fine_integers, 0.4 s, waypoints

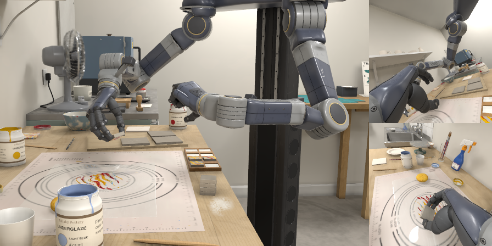R 529 -99 979, -13 46 -88, 99 10 -10, 33, tips 15 22 124, 23 70 125, 6 71 125, -10 42 57, -22 42 52. L 386 24 1048, -25 -79 -56, -1 58 -81, 48, tips 15 -15 124, 23 -78 126, 7 -79 125, -10 -40 66, -21 -39 60. Base. Camera 1186 841 1206, -69 -70 -17, -71 70 0
52947,-9936,97907,-18328,-19711,-3548,3323,1494,2203,12436,2340,7002,12543,592,7051,12526,-1025,4182,5659,-2171,4153,5153,38551,2377,104801,-1602,-25848,13256,4813,1452,-1549,12428,2327,-7827,12554,659,-7898,12543,-987,-3980,6591,-2136,-3861,5980,0,0,0

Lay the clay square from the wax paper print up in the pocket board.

51684,-8745,101081,-17502,-16705,-5154,1837,1628,3650,12124,2265,6289,12435,641,6426,12349,-1016,4276,5565,-2119,4116,5176,42294,2901,106787,1046,-23600,15993,4829,1464,-1524,12428,2321,-7758,12558,655,-7904,12541,-993,-3977,6579,-2094,-3911,5948,-6,7,-2
